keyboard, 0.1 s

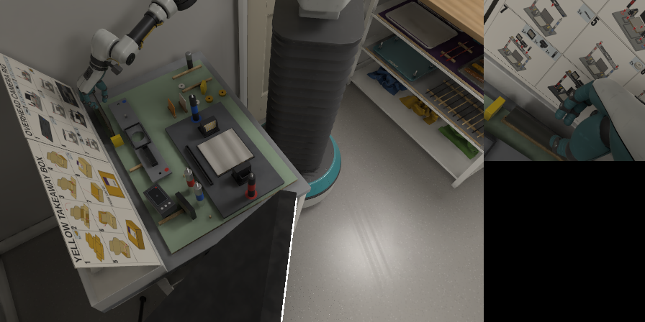R -516 989 861, 1 100 -1, -80 0 -60, 21, tips 15 29 125, 23 65 126, 6 65 126, -10 40 66, -22 39 59. Base. Camera 1948, -1 85 53, 100 1 0

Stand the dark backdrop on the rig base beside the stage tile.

> a5 w3 e1
